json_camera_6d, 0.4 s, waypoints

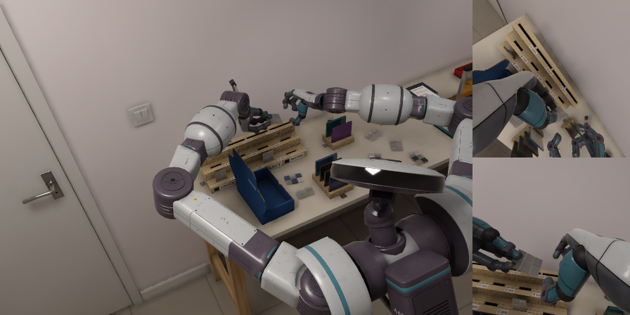R 211 -175 1799, -45 57 69, -29 -82 50, 32, tips 24 22 137, 24 94 138, 8 54 93. L 119 -153 1762, 82 -7 57, 42 -60 -68, 1, tips 22 -46 153, 30 -67 155, 5 -68 154. Base. Camera 1361, -11 -73 -67
{"right": {"position": [0.211, -0.175, 1.799], "rotation": [-0.845, -0.027, -0.534, -0.286, -0.820, 0.495], "gripper": 0.032, "thumb": [0.024, 0.022, 0.137], "index": [0.024, 0.094, 0.138], "middle": [0.008, 0.054, 0.093]}, "left": {"position": [0.119, -0.153, 1.762], "rotation": [-0.384, -0.800, 0.462, 0.424, -0.597, -0.681], "gripper": 0.001, "thumb": [0.022, -0.046, 0.153], "index": [0.030, -0.067, 0.155], "middle": [0.005, -0.068, 0.154]}, "base": [0.000, 0.000, 0.000]}

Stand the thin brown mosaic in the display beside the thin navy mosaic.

{"right": {"position": [0.210, -0.176, 1.798], "rotation": [-0.845, -0.026, -0.535, -0.288, -0.821, 0.494], "gripper": 0.032, "thumb": [0.024, 0.021, 0.137], "index": [0.024, 0.094, 0.138], "middle": [0.008, 0.054, 0.093]}, "left": {"position": [0.100, -0.153, 1.750], "rotation": [-0.381, -0.801, 0.462, 0.424, -0.596, -0.683], "gripper": 0.000, "thumb": [0.023, -0.061, 0.148], "index": [0.029, -0.057, 0.151], "middle": [0.006, -0.063, 0.152]}, "base": [0.000, 0.000, 0.000]}
